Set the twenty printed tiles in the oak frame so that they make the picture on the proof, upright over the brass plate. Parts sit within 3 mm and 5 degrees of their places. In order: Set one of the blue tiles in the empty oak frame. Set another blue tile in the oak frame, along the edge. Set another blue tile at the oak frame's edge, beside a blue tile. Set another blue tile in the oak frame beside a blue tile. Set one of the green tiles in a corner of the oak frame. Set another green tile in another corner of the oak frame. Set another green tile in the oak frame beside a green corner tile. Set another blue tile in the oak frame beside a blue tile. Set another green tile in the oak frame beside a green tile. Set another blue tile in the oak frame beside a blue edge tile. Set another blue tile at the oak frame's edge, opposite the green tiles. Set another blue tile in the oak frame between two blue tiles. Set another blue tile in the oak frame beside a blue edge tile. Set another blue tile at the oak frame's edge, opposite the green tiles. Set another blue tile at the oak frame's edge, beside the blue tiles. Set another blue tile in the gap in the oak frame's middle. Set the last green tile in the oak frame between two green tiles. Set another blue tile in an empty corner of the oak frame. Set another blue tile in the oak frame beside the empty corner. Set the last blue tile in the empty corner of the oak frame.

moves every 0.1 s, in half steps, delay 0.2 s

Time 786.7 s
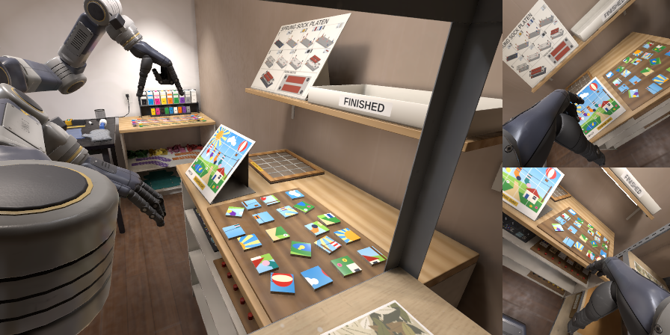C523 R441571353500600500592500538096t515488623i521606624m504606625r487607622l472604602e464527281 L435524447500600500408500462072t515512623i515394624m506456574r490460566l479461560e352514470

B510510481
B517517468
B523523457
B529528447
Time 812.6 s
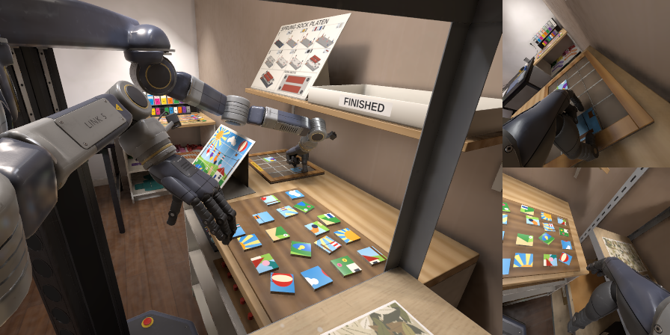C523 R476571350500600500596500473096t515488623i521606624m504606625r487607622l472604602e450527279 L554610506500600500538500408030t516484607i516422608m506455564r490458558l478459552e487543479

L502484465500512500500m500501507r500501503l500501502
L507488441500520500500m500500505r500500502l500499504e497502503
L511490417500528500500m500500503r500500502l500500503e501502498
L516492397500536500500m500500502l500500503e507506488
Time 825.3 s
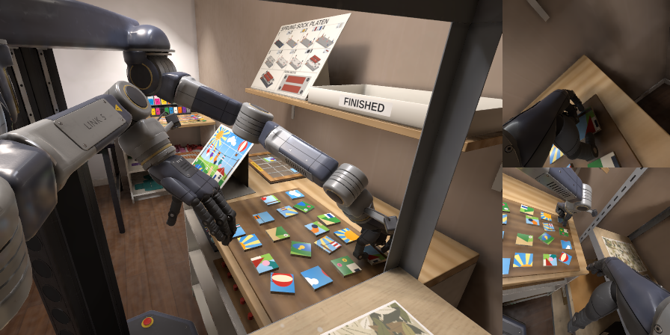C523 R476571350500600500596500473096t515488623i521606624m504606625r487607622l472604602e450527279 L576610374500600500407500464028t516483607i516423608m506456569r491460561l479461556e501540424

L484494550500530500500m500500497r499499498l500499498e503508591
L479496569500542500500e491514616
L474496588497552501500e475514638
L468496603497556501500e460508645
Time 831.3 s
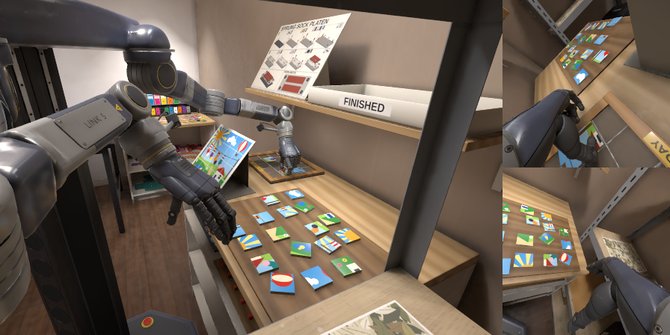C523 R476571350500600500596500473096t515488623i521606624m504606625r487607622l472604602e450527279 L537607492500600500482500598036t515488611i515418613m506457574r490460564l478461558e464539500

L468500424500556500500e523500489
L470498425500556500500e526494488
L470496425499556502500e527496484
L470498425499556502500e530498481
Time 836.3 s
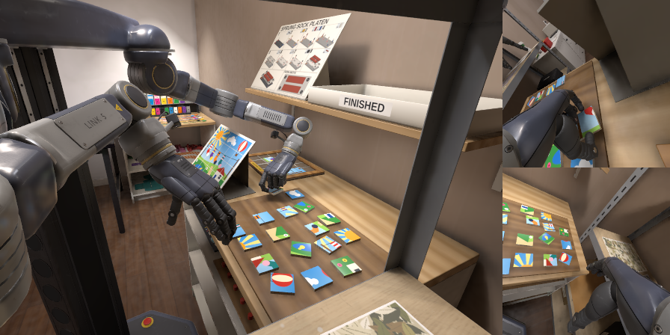C523 R476571350500600500596500473096t515488623i521606624m504606625r487607622l472604602e450527279 L522607454500600500571500570028t516482607i516423608m506456565r490459558l478459552e474538494

L521500576501438498500
L521498576500440500500
L520498578500440500500
L520498580503440499500e471496515
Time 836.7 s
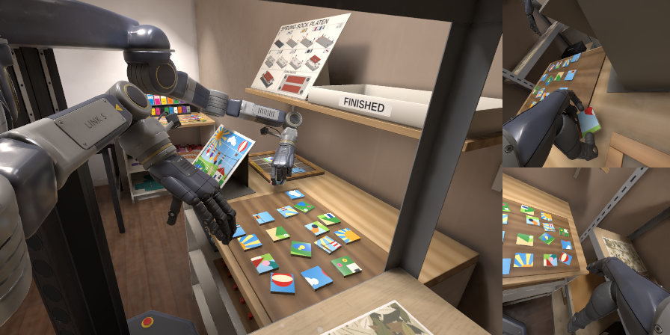C523 R476571350500600500596500473096t515488623i521606624m504606625r487607622l472604602e450527279 L527607471500600500531500595028t516482607i516423608m506455565r490458557l478458552e466540499

L519500582503440499500
L519498582501440498500
L515498580501440498500
L513498581502438501500
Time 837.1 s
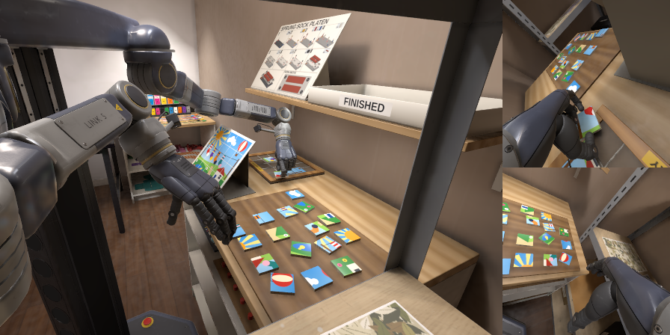C523 R476571350500600500596500473096t515488623i521606624m504606625r487607622l472604602e450527279 L532607489500600500485500599028t516482607i516423608m506455565r490458557l478458552e459540502

L512498583500438500500e480496508
L509496584501440498500e479494510
L504496582503440499500e477494511
L500496581503440499500
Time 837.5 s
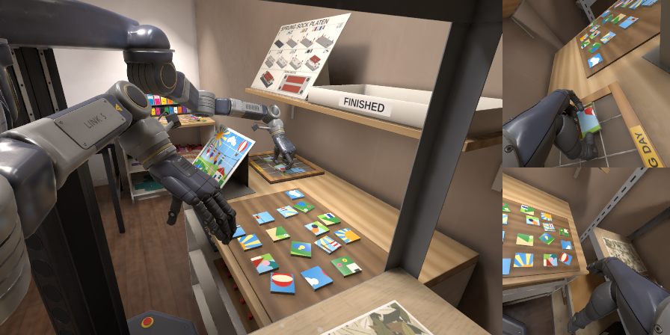C523 R476571350500600500596500473096t515488623i521606624m504606625r487607622l472604602e450527279 L536607507499600499441500581028t516482607i516423608m506455565r490458557l478458552e454540504

L496496580501440498500
L491498576500438500500
L484498573502438501500
L477496568503440499500e462490512
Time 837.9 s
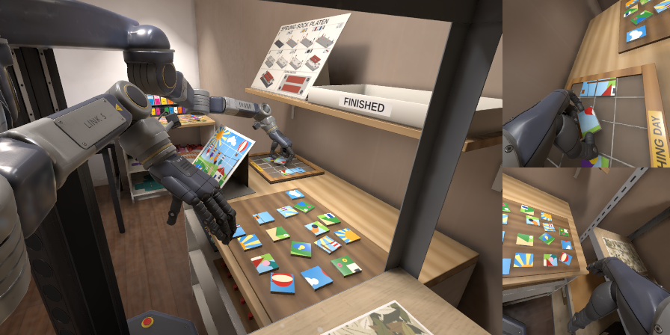C523 R476571350500600500596500473096t515488623i521606624m504606625r487607622l472604602e450527279 L537607526500600500411500545028t516482607i516423608m506455565r490458557l478458552e449540505

L465494562501440498500
L454494556500440500500
L451496542500446500500
L452496527500456500500
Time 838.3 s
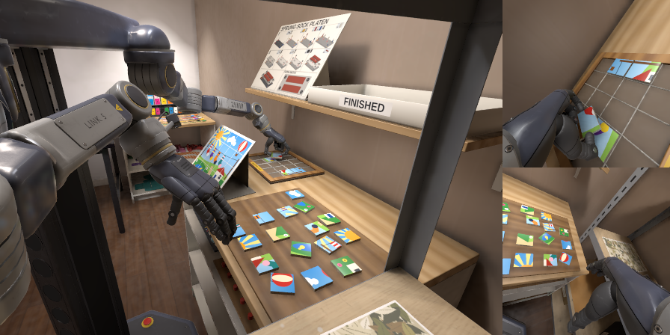C523 R476571350500600500596500473096t515488623i521606624m504606625r487607622l472604602e450527279 L532607542500600500400500500028t516482607i516423608m506455565r490458557l478458552e440538508

L460496515500470500500
L472496507500480500500e475484504
L482502502500490500500e487490501
L494506500
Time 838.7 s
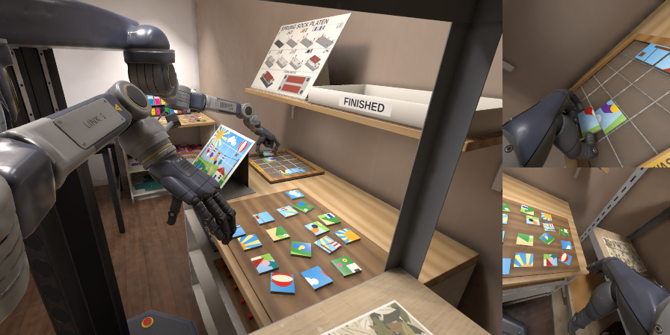C523 R476571350500600500596500473096t515488623i521606624m504606625r487607622l472604602e450527279 L522606549500600500406500467028t516482607i516423608m506455565r490458557l478458552e429536509

hold
L498500499
hold
hold
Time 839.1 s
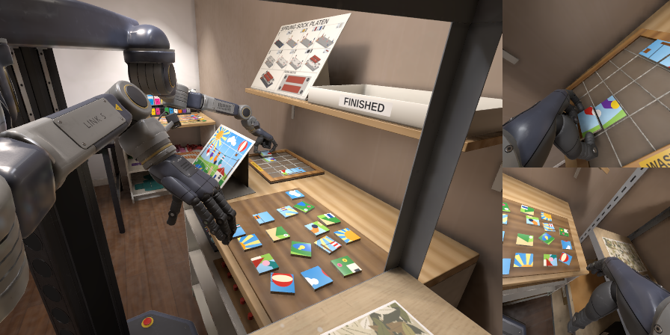C523 R476571350500600500596500473096t515488623i521606624m504606625r487607622l472604602e450527279 L520608549500600500407500463028t516482607i516423608m506455565r490458557l478458552e428535509

L498504499500498500500
L498510499
L499512497
L499510497
L498508499
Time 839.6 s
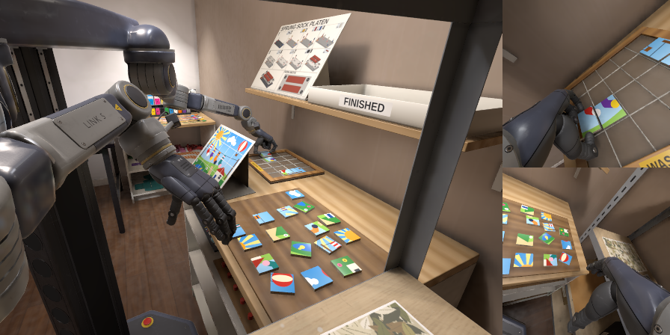C523 R476571350500600500596500473096t515488623i521606624m504606625r487607622l472604602e450527279 L520609550500600500408500462028t516482607i516423608m506455565r490458557l478458552e428535509

L497504501
hold
L498500499
hold
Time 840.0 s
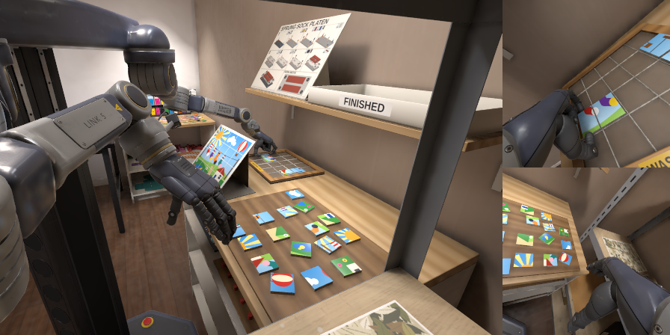C523 R476571350500600500596500473096t515488623i521606624m504606625r487607622l472604602e450527279 L520611550500600500408500462028t516482607i516423608m506455565r490458557l478458552e429537508

hold
hold
L496496499t500498499i500503499
L496494499t500501500i500501500
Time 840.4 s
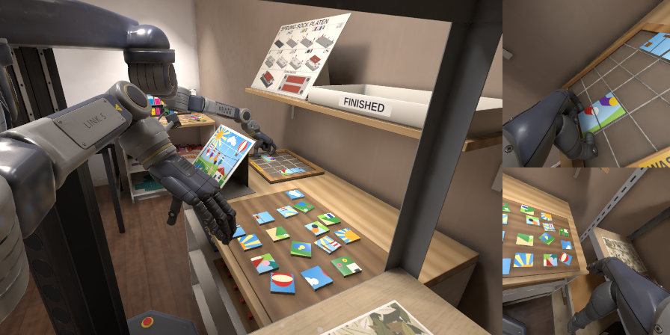C523 R476571350500600500596500473096t515488623i521606624m504606625r487607622l472604602e450527279 L520612550500600500408500462028t516482607i516423608m506455565r490458557l478458552e429537508

L498492499t500502500i500498500
L498490499t499503502i499497503
L498486499t499505504i499495505m500500502r500501502l500501501
L499484497i499497504m500501505r500502503l500500503
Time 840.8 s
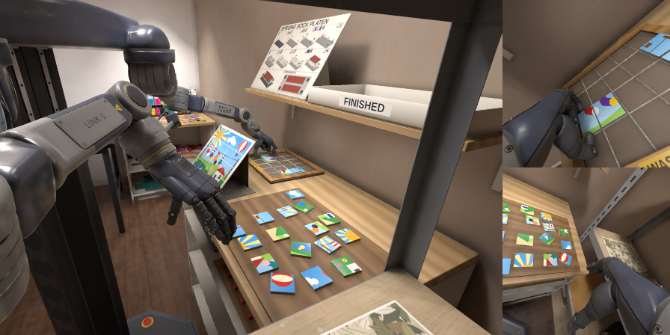C523 R476571350500600500596500473096t515488623i521606624m504606625r487607622l472604602e450527279 L520611550500600500408500462029t516483607i516423608m506455565r490458557l478458552e429537508

L512482491t500503503m500500506r501503504l501502505
L530484483m500500506r500501505l500500503
L552486470m500500505r500500504l500500502e540484506
L569490457r500499503l500500502e554482505
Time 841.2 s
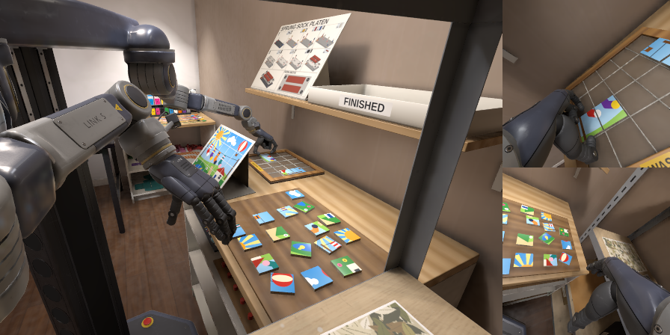C523 R476571350500600500596500473096t515488623i521606624m504606625r487607622l472604602e450527279 L521608549500600500408500462036t515488611i515418613m506456569r490460560l478459555e429535509

L580492440500502500500r500500502e559484501
L581494423500504500500r500500502e563490496
L574494410501506498500e560492494
L562496401501508498500l501501501e551492493
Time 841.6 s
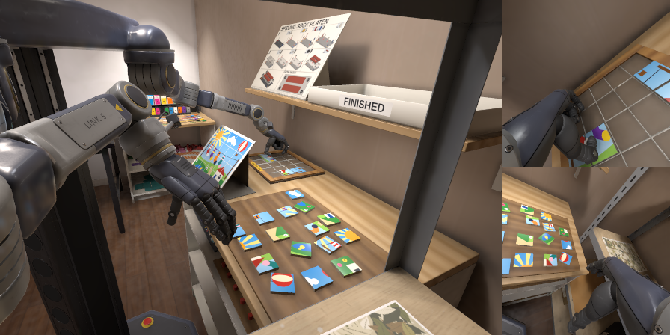C523 R476571350500600500596500473096t515488623i521606624m504606625r487607622l472604602e450527279 L536606540500600500407499462036t516488612i515418613m506456574r490460565l478460558e440532510

L547498394500510500500e543492492
L537498388500512500500e537494492
L526496384500514500500e531498492
L516496382500514500500e524502492
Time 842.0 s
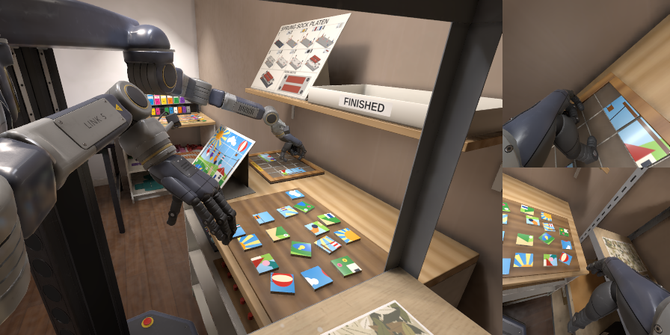C523 R476571350500600500596500473096t515488623i521606624m504606625r487607622l472604602e450527279 L551606519500600500405500468036t516488612i515418613m506456574r490460566l479461559e451530508

L507498381500516500500e522504491
L499500380500520500500e521508490
L493498380500524500500e518506492
L486498382498524499500e519510490
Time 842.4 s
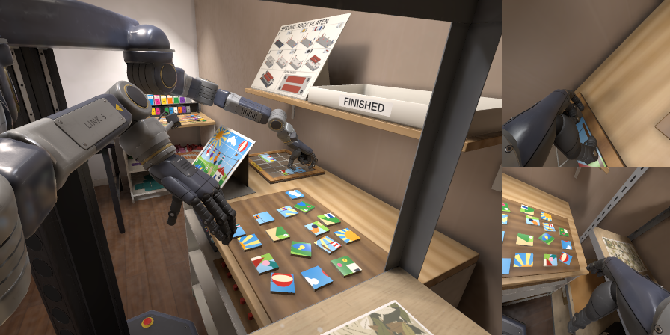C523 R476571350500600500596500473096t515488623i521606624m504606625r487607622l472604602e450527279 L555606493499600500402500479036t516488612i515418613m506456574r490460566l479461559e457530507

L481500384498528499500e519508490
L477500387500530500500e521508489
L475498393500534500500e526502488
L473500400500538500500e525496490
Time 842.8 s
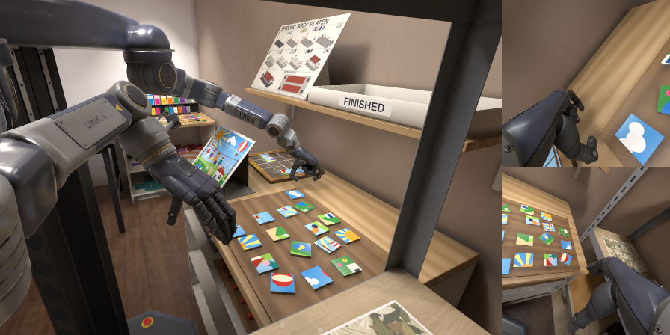C523 R476571350500600500596500473096t515488623i521606624m504606625r487607622l472604602e450527279 L553606467500600500400500498036t516488612i515418613m506456574r490460566l479461559e461532504

L472500407500544500500e529488489
L474498414500548500500e535480487
L479498430498552499500
L481500446497554501500
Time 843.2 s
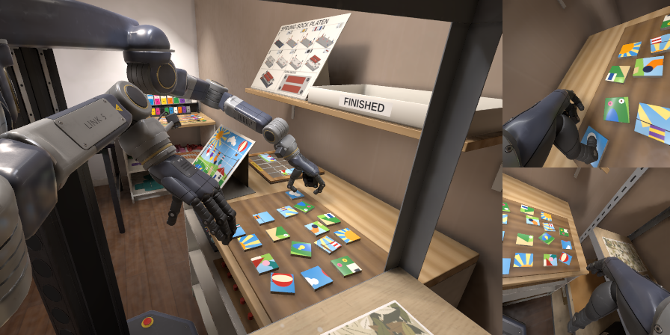C523 R476571350500600500596500473096t515488623i521606624m504606625r487607622l472604602e450527279 L547606444500600501404500528036t516488612i515418613m506456574r490460566l479461559e466531502

L488500468500548500500
L494498483500540500500
L496498494498528499500
L497498497498518499500
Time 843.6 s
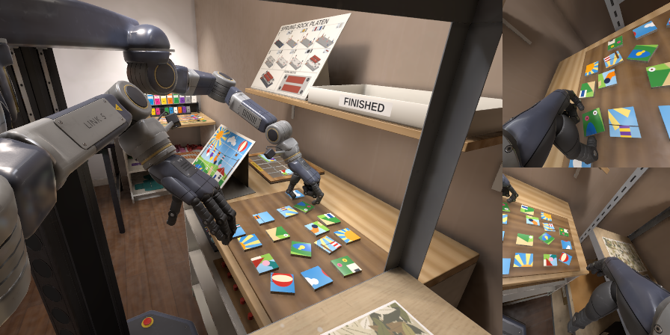C523 R476571350500600500596500473096t515488623i521606624m504606625r487607622l472604602e450527279 L544606432500600501422500562036t516488612i515418613m506456574r490460566l479461559e473524500

L496502499500510500500
L496504499
L498504499
hold
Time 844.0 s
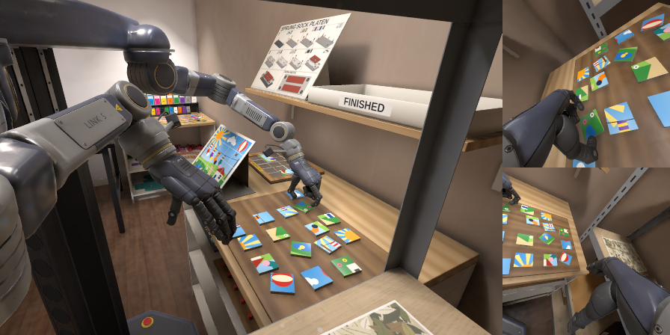C523 R476571350500600500596500473096t515488623i521606624m504606625r487607622l472604602e450527279 L543606431500600500432500574036t516488612i515418613m506456574r490460566l479461559e473527499

L498500499
hold
hold
L498506499
L501516498500502500500
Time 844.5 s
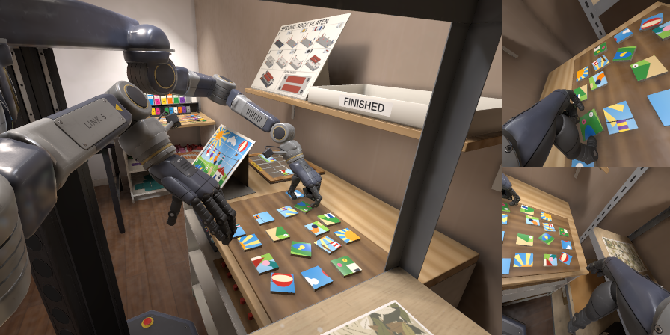C523 R476571350500600500596500473096t515488623i521606624m504606625r487607622l472604602e450527279 L544607431500600500432500574036t516488612i515418613m506456574r490460566l479461559e473527499

L499518497
L499516497
L498512499e506504496
L498506499
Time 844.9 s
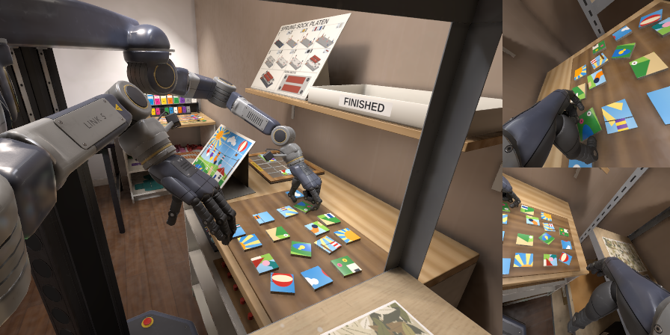C523 R476571350500600500596500473096t515488623i521606624m504606625r487607622l472604602e450527279 L544610431500600500433500574036t516488612i515418613m506456574r490460566l479461559e473530498

hold
hold
Lt499500500
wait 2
Lt501495495i501505495
hold
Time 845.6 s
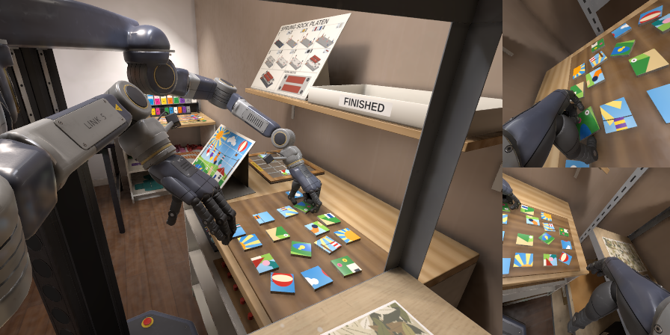C523 R476571350500600500596500473096t515488623i521606624m504606625r487607622l472604602e450527279 L544612431500600500433500574036t515488612i515418613m506456574r490460566l479461559e474530498

L498500499t501496496i501504496
Lt501496499i501504499
Lt500499500i500501500
Lt500497500i500503500m500500498r500500498l500500498
L498496499m500500497r500500497
L498492499t501495499i501505499m500500497l501500497
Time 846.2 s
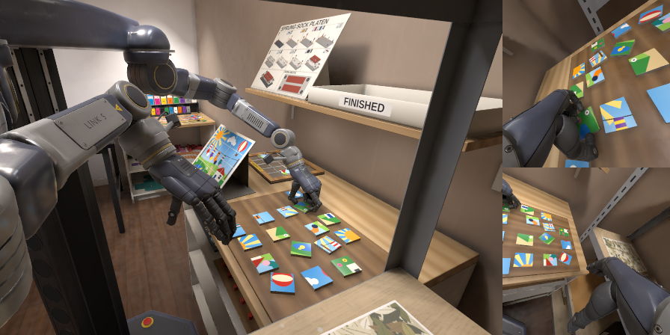C523 R476571350500600500596500473096t515488623i521606624m504606625r487607622l472604602e450527279 L544612431500600500433500574029t516483607i516423608m506456574r490460566l479461559e474530498

L498482499t501494498i501505498m500500497r500500497
L498472499m500500497r500500497l501500498
L508472503500496500500m500500497r500500497l500500498
L522480510500490500500t499496499m500500497r500500497l500500498
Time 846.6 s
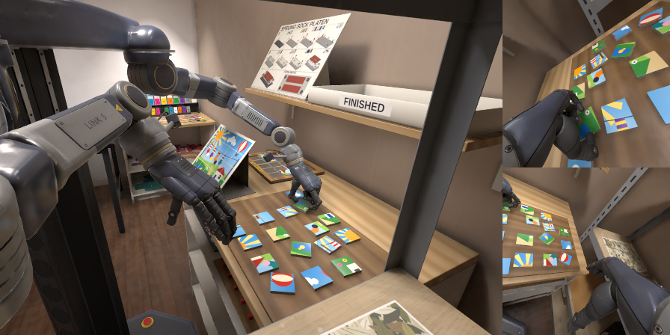C523 R476571350500600500596500473096t515488623i521606624m504606625r487607622l472604602e450527279 L544610431500600500433500574028t517483607i516423608m506456570r490460563l479461556e473529498

L538488525500478500500
L554492543500466500500m500500497r500499498l500499498e518480492
L558494562501454498500
L548496577501444498500
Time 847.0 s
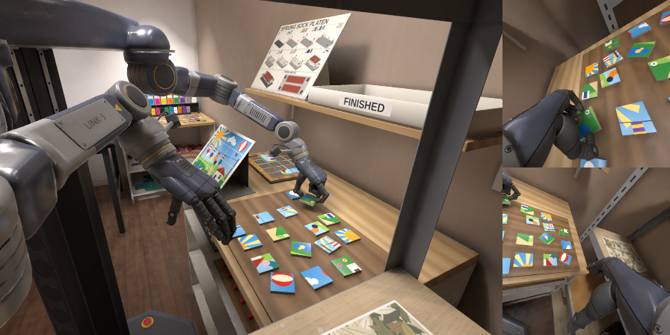C523 R476571350500600500596500473096t515488623i521606624m504606625r487607622l472604602e450527279 L551606435499600500424500565028t516482607i516423608m506456567r490461560l479461554e475527498

L530496588500440500500m500499499r500499499l500499499
L511496591500440500500
L497496595501440498500
L484498596500438500500r499498499e465506521
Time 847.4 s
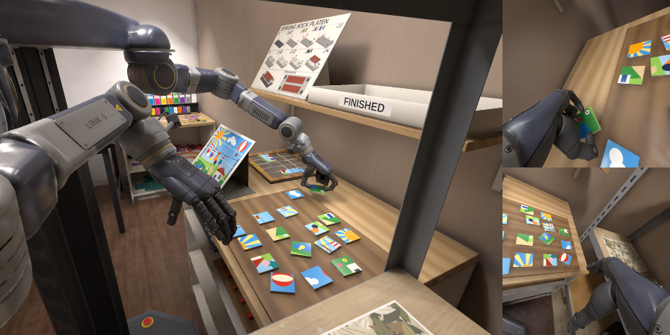C523 R476571350500600500596500473096t515488623i521606624m504606625r487607622l472604602e450527279 L560606453499600500404500528028t516482607i516423608m506455564r490459558l478459552e476521499

L474498595500438500500e463508520
L466498594502438501500
L459498594502438501500
L453498594500440500500
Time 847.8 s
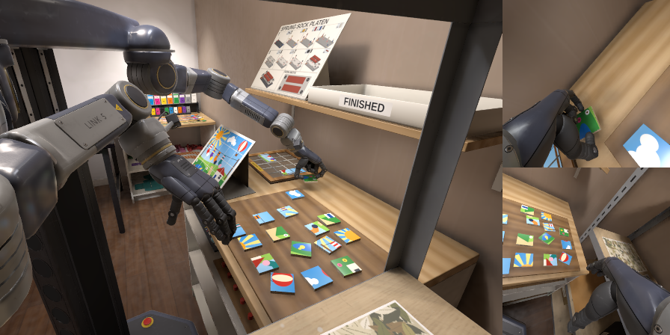C523 R476571350500600500596500473096t515488623i521606624m504606625r487607622l472604602e450527279 L556606475500600500402500482029t516482607i516423608m506455564r490458557l478459552e467522504

L447498591500440500500e461508513
L444498590500440500500
L442498587502440501500
L441498585502438501500
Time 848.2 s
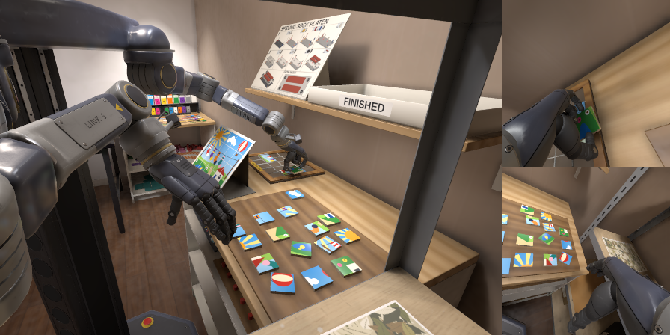C523 R476571350500600500596500473096t515488623i521606624m504606625r487607622l472604602e450527279 L546605496500600500421500439029t516482607i516423608m506455564r490457557l478459552e457525508

L439498584500438500500e475506506
L437500584500440500500e477504504
L436500581502440501500e484502503
L435498578502440501500
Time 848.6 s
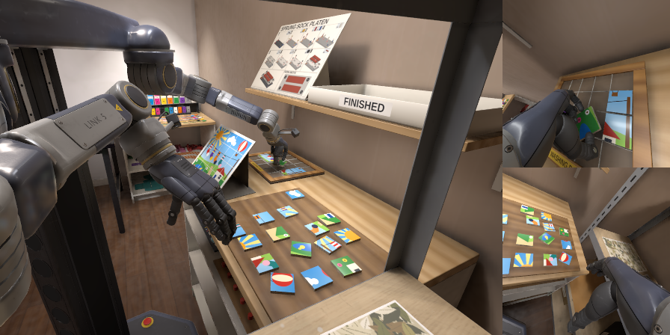C523 R476571350500600500596500473096t515488623i521606624m504606625r487607622l472604602e450527279 L533606515500600499457500410029t516482607i516423608m506455564r490457557l478459552e449528509

L436498577500440500500
L437500573499440502500
L444500567499444502500
L453500553500454500500e504502499
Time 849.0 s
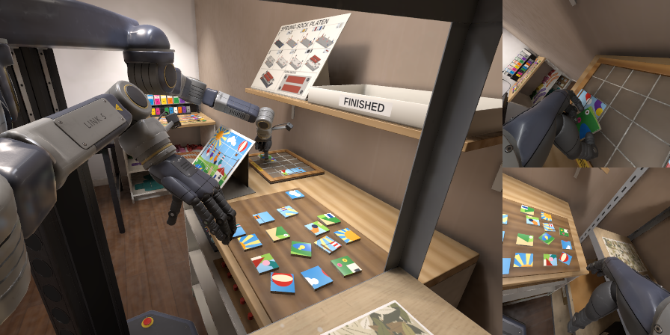C523 R476571350500600500596500473096t515488623i521606624m504606625r487607622l472604602e450527279 L519606533501600500502500400029t516482607i516423608m506455564r490457557l478459552e444529510

L463498537502466501500
L476496525502476501500
L484500513500486500500
L492506504
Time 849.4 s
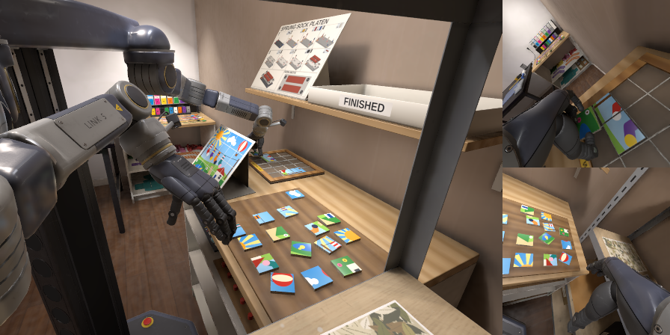C523 R476571350500600500596500473096t515488623i521606624m504606625r487607622l472604602e450527279 L510606544500600500534500406029t516482607i516423608m506455564r490457557l478459552e444530510

L497506501502500501500
hold
hold
L499498497
